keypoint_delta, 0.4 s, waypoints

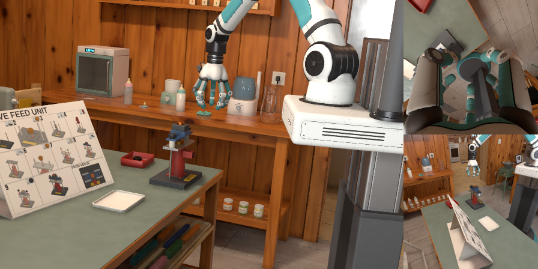R 59 298 1865, 0 100 0, 93 0 -37, 70, tips 0 -43 147, 41 -13 146, 25 35 147, -25 35 146, -41 -13 146. Camera 565, 2 22 98, 100 -8 0

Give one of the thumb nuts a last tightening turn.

R520504527495500502505500502t500500500i500500500m500500500r500500500l500500500
